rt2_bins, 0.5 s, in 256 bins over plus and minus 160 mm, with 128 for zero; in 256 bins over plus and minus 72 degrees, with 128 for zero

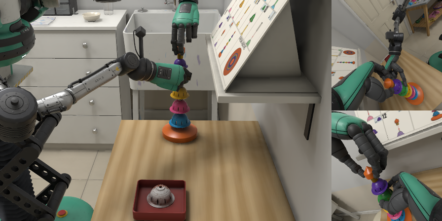R 586 2 212, 23 81 -55, 96 -26 1, 21, tips 16 22 124, 15 71 125, 7 45 62, -10 43 56, -22 42 51. L 589 8 303, 1 0 -100, 18 98 0, 26, tips 17 -25 124, 24 -66 125, 6 -67 125, -10 -43 56, -22 -42 51. Base. Camera 590 -1102 653, -4 89 -45, 100 4 -1

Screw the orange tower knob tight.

0 128 128 128 128 128 128 239 128 128 128 128 128 128 128 128 128 128 128 128 128 128 128 128 128 128 128 128 128 157 128 132 128 128 124 128 128 125 128 128 129 134 127 129 132 128 128 128
